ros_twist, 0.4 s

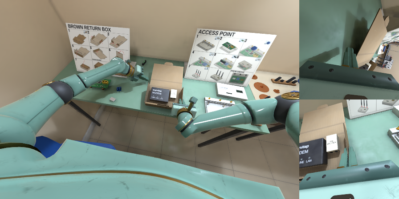R 474 -108 857, 88 0 -48, 0 -100 2, 2. L 611 129 856, 33 -66 -67, 1 -71 70, 0. Base. Camera 138 14 1351, 53 10 -84, 19 -98 0

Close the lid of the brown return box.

right_twist: {linear: {x: -0.008, y: 0.001, z: 0.011}, angular: {x: -0.01, y: -0.21, z: 0.01}}
right_gripper: {position: 0.003}
left_twist: {linear: {x: 0.101, y: -0.091, z: 0.002}, angular: {x: 0.00, y: 0.00, z: 0.00}}
left_gripper: {position: 0.000}
cmd_vel: {linear: {x: 0.000, y: 0.000}, angular: {z: 0.000}}
